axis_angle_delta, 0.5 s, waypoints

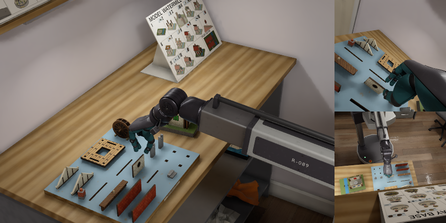R 734 -178 948, -1 0 -100, 96 -27 0, 17, tips 15 31 122, 24 63 123, 6 64 123, -9 31 78, -18 32 70. Base. Camera 336 1049 1954, 20 -80 -56, -97 -24 -2

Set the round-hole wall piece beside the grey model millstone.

position: 0.7 2.3 -1.4; rotation: 0.09 -0.29 -0.95 0.2; gripper: 1.7; thumb: 0.0 0.0 0.0; index: 0.0 0.1 0.1; middle: 0.0 0.0 0.0; ring: 0.0 -0.1 -0.1; little: 0.0 0.0 0.1
base: 0.0 0.0 0.0
